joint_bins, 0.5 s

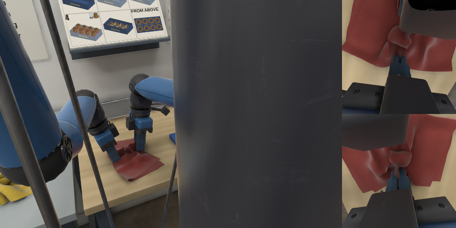R joints -22 11 75 9 -84 -76, 465 -23 29, -2 15 -99, 99 13 0, 7. L joints -15 5 81 12 -81 -69, 456 68 21, 3 -23 -97, -99 -13 0, 3. Torso joints 842. Base. Camera -196 108 500, 82 -32 -47, -39 -92 -5

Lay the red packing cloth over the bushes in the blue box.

128 128 128 128 128 128 72 128 128 128 128 128 128 0 128 128 128 128
